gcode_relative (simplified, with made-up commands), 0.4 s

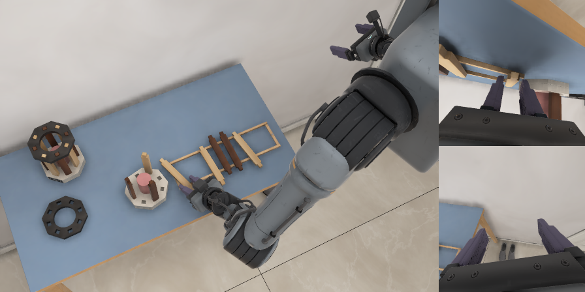R 317 -263 287, 77 -14 -62, -6 -99 15, 94. L 390 316 33, 79 0 -62, 1 100 0, 32. Base. Camera -79 687 1493, 30 -33 -90, -70 -71 2

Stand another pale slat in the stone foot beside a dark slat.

T2 G91 G1 X0.6 Y-0.1 Z-2.4 A0.0 B0.0 C0.0 S0.0
